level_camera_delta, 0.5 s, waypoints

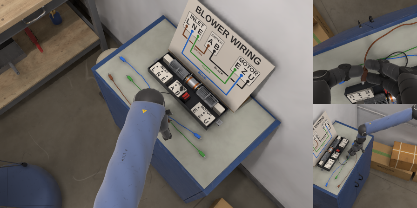R 31 1108 344, 19 97 14, -31 -8 95, 3, tips 0 -15 158, 15 9 160, -15 14 160. Base. Camera 1184, 0 93 36, 100 0 0

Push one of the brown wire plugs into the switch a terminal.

R507482530487422464497t500509495i500493496m500493497 B499500500
